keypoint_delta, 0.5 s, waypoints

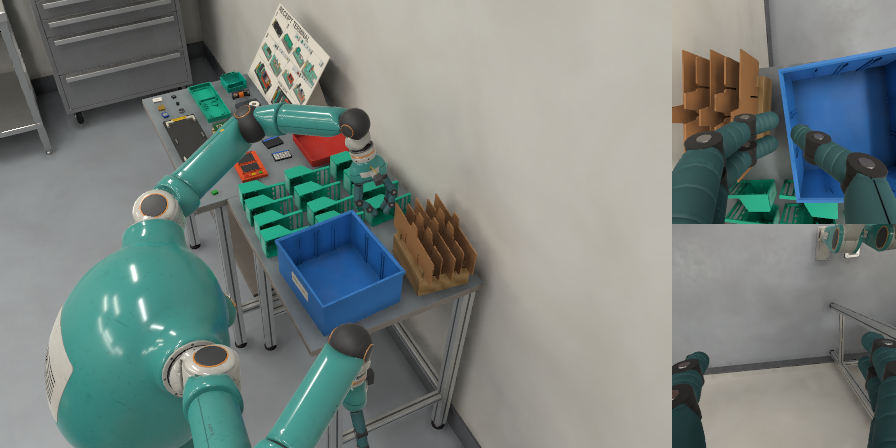R 25 1158 663, -1 100 0, -38 0 92, 126, tips 0 -75 146, 12 74 147, -12 74 147. L 109 1138 1222, 28 94 -18, -93 21 -31, 10, tips 0 15 146, 12 -13 147, -12 -13 147. Base. Camera 2201, 0 70 72, 100 0 0

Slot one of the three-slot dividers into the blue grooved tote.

R500500500 L517501490456509531459516549t500500500i500500500m500500500
